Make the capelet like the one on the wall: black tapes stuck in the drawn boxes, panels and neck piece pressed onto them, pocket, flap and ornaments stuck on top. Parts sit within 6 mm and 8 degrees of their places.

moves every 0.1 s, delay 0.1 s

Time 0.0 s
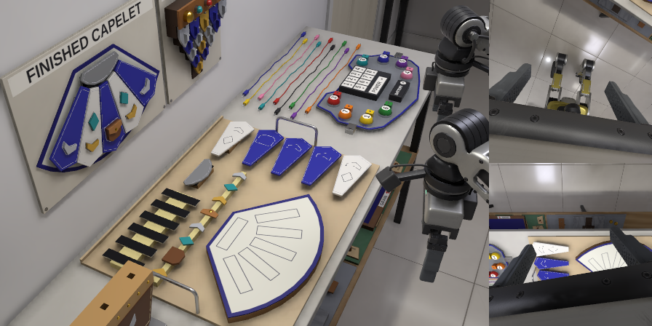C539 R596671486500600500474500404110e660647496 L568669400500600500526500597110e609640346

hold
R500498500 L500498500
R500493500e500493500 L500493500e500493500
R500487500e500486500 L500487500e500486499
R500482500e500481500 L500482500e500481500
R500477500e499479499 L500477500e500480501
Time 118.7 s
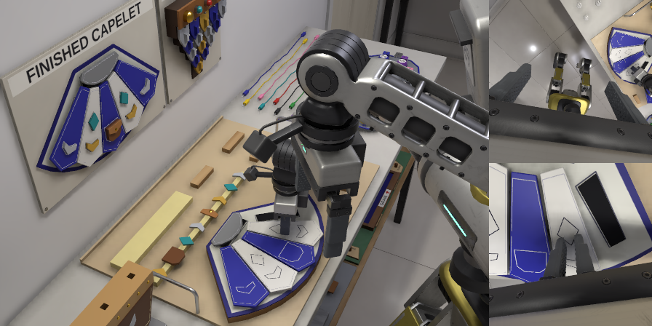C539 R520737478500600502515498599014e555678539 L520630378500600500479500598110e581601349

hold
hold
R500498497498498500500
R502493502498496500500
R508491521499488500500
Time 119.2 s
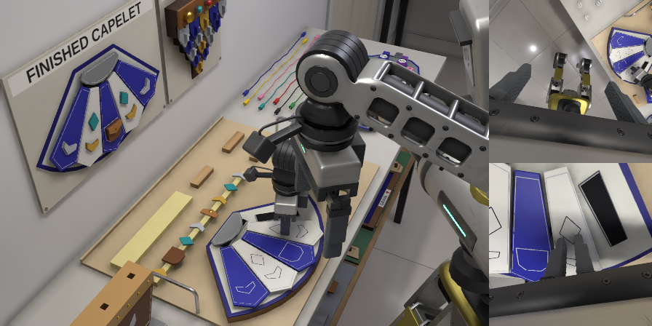C539 R520736478500600501512499599013e556678540 L520630377500600500479500598110e581601349

R516493539499479500540
R521497551498472500540
R523500557499468500540e564453511
R524500560499466500524e563457502
R524500560499465500500e557462495
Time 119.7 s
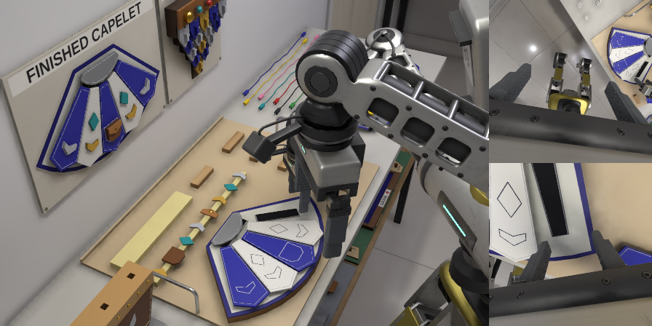C539 R532734505500600499461501592076e586656546 L520630378500600500479500598110e581602349

R524501561499466500500e548468490
R524502560500466500500e541477489
R522502554500469500500e531486490
R518503546500473500500e522493493
R513505532500481500500
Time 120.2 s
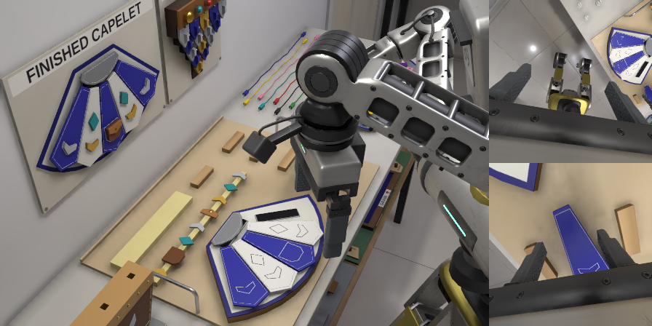C539 R544735535500600498417502555076e606645541 L520630378500600500479500598110e581601349

R507506518500489500500
R503503508
R501501502501498500500
hold
hold
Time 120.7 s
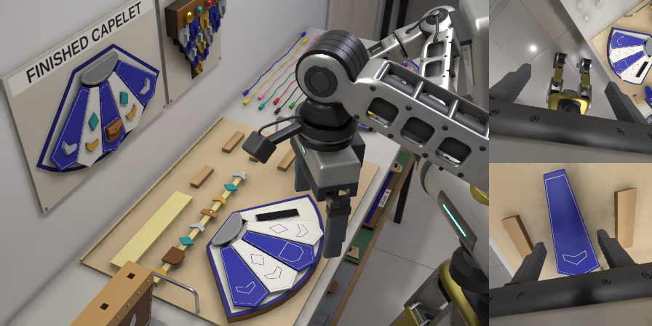C539 R546737540500600498411501546076e608644541 L520630378500600500479500598110e581601349

R501503501
R501506502501501500500
R501508503
R501507502501501500500
R500504501
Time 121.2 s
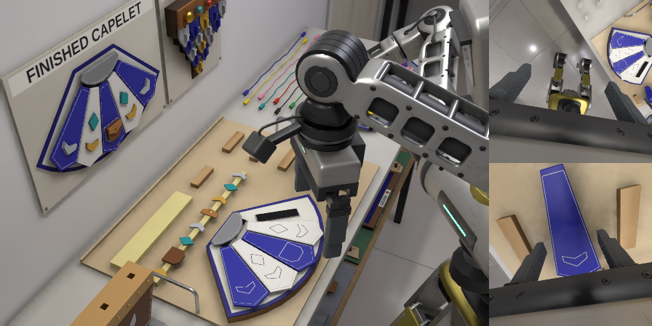C539 R547740541500600500412500547076e607645541 L520630378500600500479500598110e581601349

R500502500
hold
R500500500500500500470
hold
hold
